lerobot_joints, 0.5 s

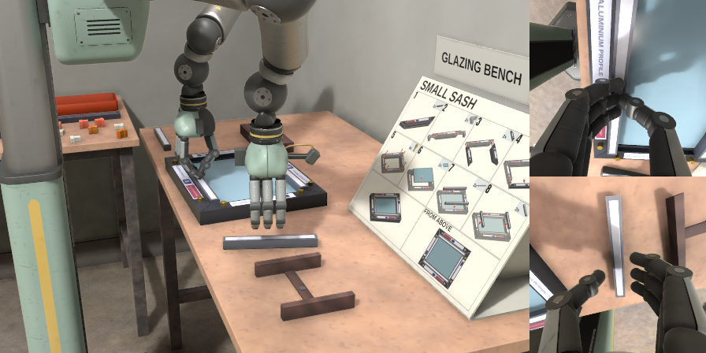R joints 88 64 -124 135 -63 -25 -101, 300 -288 66, 0 0 -100, -25 -97 0, 34, tips 0 -27 145, 23 25 147, 0 25 146, -23 25 146. L joints 83 2 -121 129 -69 -25 37, 231 29 54, 0 0 -100, 100 5 0, 0, tips 0 10 144, 23 -1 145, 0 -3 145, -23 -1 145. Torso joints 805. Base. Camera -17 -1314 548, 27 89 -35, 95 -30 -1
{"right_j1.pos": 88.5, "right_j2.pos": 64.3, "right_j3.pos": -124.4, "right_j4.pos": 134.6, "right_j5.pos": -63.2, "right_j6.pos": -24.7, "right_j7.pos": -101.1, "right_grip.pos": 27, "right_thumb_x.pos": 0.0, "right_thumb_y.pos": -26.5, "right_thumb_z.pos": 144.9, "right_index_x.pos": 23.0, "right_index_y.pos": 24.7, "right_index_z.pos": 146.6, "right_middle_x.pos": 0.0, "right_middle_y.pos": 25.1, "right_middle_z.pos": 146.1, "right_ring_x.pos": -23.0, "right_ring_y.pos": 25.2, "right_ring_z.pos": 146.2, "left_j1.pos": 83.3, "left_j2.pos": 2.0, "left_j3.pos": -121.1, "left_j4.pos": 128.7, "left_j5.pos": -68.9, "left_j6.pos": -24.6, "left_j7.pos": 36.8, "left_grip.pos": 0, "left_thumb_x.pos": 0.0, "left_thumb_y.pos": 9.8, "left_thumb_z.pos": 144.4, "left_index_x.pos": 23.0, "left_index_y.pos": -1.3, "left_index_z.pos": 144.6, "left_middle_x.pos": 0.0, "left_middle_y.pos": -3.4, "left_middle_z.pos": 144.7, "left_ring_x.pos": -23.0, "left_ring_y.pos": -0.5, "left_ring_z.pos": 144.6, "t1.pos": 805.4, "forward.pos": 0.0, "left.pos": 0.0, "turn_left.pos": 0.0}

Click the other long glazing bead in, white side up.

{"right_j1.pos": 88.9, "right_j2.pos": 64.3, "right_j3.pos": -124.2, "right_j4.pos": 134.8, "right_j5.pos": -63.6, "right_j6.pos": -24.3, "right_j7.pos": -100.7, "right_grip.pos": 27, "right_thumb_x.pos": 0.0, "right_thumb_y.pos": -26.9, "right_thumb_z.pos": 144.9, "right_index_x.pos": 23.0, "right_index_y.pos": 24.8, "right_index_z.pos": 146.5, "right_middle_x.pos": 0.0, "right_middle_y.pos": 25.2, "right_middle_z.pos": 146.0, "right_ring_x.pos": -23.0, "right_ring_y.pos": 25.3, "right_ring_z.pos": 146.1, "left_j1.pos": 83.3, "left_j2.pos": 1.9, "left_j3.pos": -120.9, "left_j4.pos": 129.0, "left_j5.pos": -69.4, "left_j6.pos": -24.7, "left_j7.pos": 37.2, "left_grip.pos": 0, "left_thumb_x.pos": 0.0, "left_thumb_y.pos": -15.9, "left_thumb_z.pos": 130.0, "left_index_x.pos": 23.0, "left_index_y.pos": 11.3, "left_index_z.pos": 140.0, "left_middle_x.pos": 0.0, "left_middle_y.pos": 9.4, "left_middle_z.pos": 140.1, "left_ring_x.pos": -23.0, "left_ring_y.pos": 9.5, "left_ring_z.pos": 140.0, "t1.pos": 802.8, "forward.pos": -0.2, "left.pos": 0.0, "turn_left.pos": 0.0}
